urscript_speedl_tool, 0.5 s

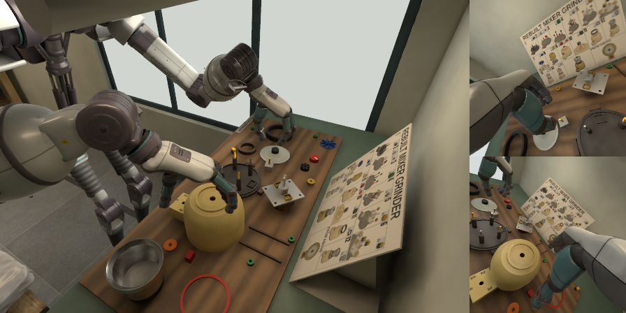R -91 434 392, 0 100 0, 100 0 0, 119, tips 21 -14 152, 30 130 154, 6 130 155. L 112 475 701, 0 100 0, -96 0 27, 39, tips 22 -28 153, 33 -88 154, 9 -88 154. Base. Camera 629, -1 62 78, 100 2 0

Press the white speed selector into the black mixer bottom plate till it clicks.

speedl(in_tool([0.000, 0.000, 0.000, 0.00, 0.00, 0.00]), a=5) # right
rq_move(0) # right
set_thumb([0.000, 0.000, 0.000]) # right
set_index([0.000, 0.000, 0.000]) # right
set_middle([0.000, 0.000, 0.000]) # right
speedl(in_tool([-0.002, 0.001, 0.073, 0.00, 0.00, -0.01]), a=5) # left
rq_move(161) # left
set_thumb([0.000, -0.003, -0.001]) # left
set_index([0.000, 0.000, -0.001]) # left
set_middle([-0.002, 0.000, -0.001]) # left
set_base([0.000, 0.000, 0.000])
